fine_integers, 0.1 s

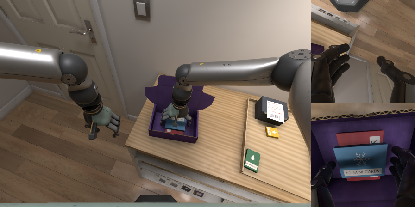R 517 -99 840, -1 1 -100, 18 98 1, 113, tips 0 -67 145, 23 64 147, 0 64 147, -23 64 147. L 415 201 955, 0 -1 -100, 0 100 -1, 56, tips 0 38 145, 23 -36 147, 0 -36 147, -23 -36 147. Base. Head 0 53. Camera 130 1 1508, 60 0 -80, 0 -100 0
51679,-9869,83972,-2766,-31229,-195,11309,0,-6683,14489,2303,6401,14695,0,6396,14696,-2303,6394,14671,41513,20135,95515,61,-31377,140,5556,0,3750,14491,2303,-3558,14684,0,-3576,14659,-2303,-3587,14652,0,0,0,2,9203

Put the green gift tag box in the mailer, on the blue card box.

51684,-9826,84089,-2767,-31230,-182,11319,0,-6644,14557,2303,6354,14682,0,6350,14684,-2303,6349,14659,41513,20143,95515,61,-31379,121,5594,0,3720,14491,2303,-3595,14688,0,-3534,14678,-2303,-3533,14664,7,17,2,29,9197
